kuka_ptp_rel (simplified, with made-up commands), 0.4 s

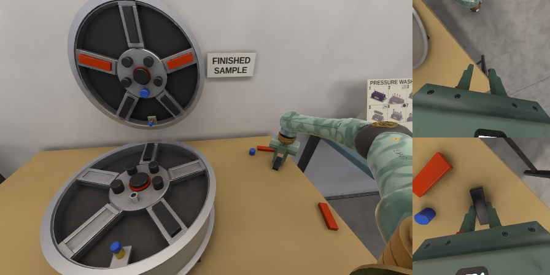R joints 91 71 -100 58 123 -83 -107, 478 -625 21, 1 0 -100, -90 -43 -1, 25. L joints 149 85 -115 117 156 -138 102, 385 423 269, -1 0 -100, -28 96 0, 35. Torso joints 237. Base. Head -32 34. Camera 186 -47 529, 71 -44 -56, -52 -85 0

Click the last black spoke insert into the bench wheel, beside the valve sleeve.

R: PTP_REL {A1 4.69, A2 3.11, A3 1.37, A4 6.69, A5 -0.96, A6 -6.43, A7 6.72}
R: GRIP(0.0)
L: PTP_REL {A1 -0.02, A2 0.03, A3 0.00, A4 -0.02, A5 -0.03, A6 0.01, A7 -0.05}
